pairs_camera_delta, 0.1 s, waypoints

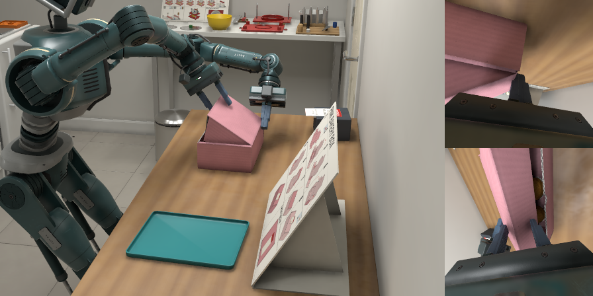R -6 -127 1858, 54 81 21, -82 46 35, 47. L 128 -71 1887, -14 92 -37, 98 7 -18, 0. Base. Camera 723, 0 -93 -38

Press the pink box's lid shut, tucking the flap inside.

R: position x=+1 y=+5 z=+1 rotation rx=-0.3 ry=+0.6 rz=-1.5 grip=-1 | L: position x=+0 y=+2 z=+1 rotation rx=+0.1 ry=-0.1 rz=+0.2 | base forward=-1 left=+0 turn_left=+0.0
